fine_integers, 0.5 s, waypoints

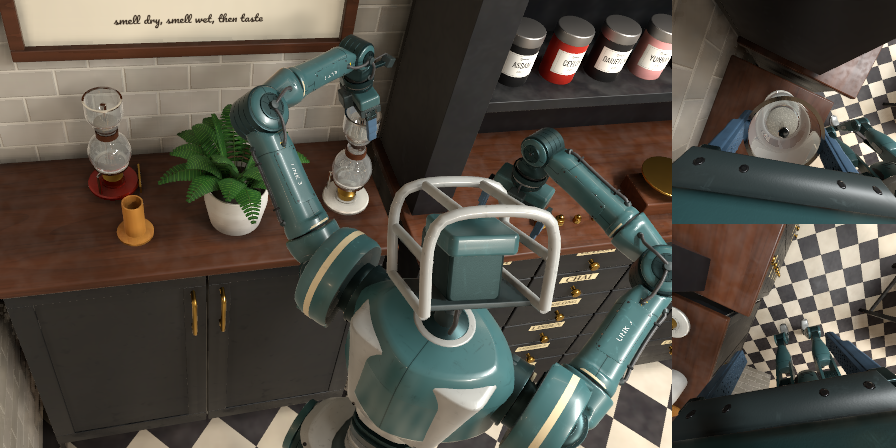R 415 38 278, 0 0 -100, 0 -100 0, 110. L 471 441 263, 23 -11 -97, -47 -88 -1, 85. Base. Camera -652 -120 1315, 59 30 -75, 58 -80 14
41485,3817,27766,-31416,38,-3,11000,47065,44144,26258,29681,-7518,3924,8491,0,0,0

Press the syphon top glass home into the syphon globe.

41459,3795,27776,-31415,37,-8,11000,47027,44055,24952,29683,-7516,3932,7178,-28,-1,1
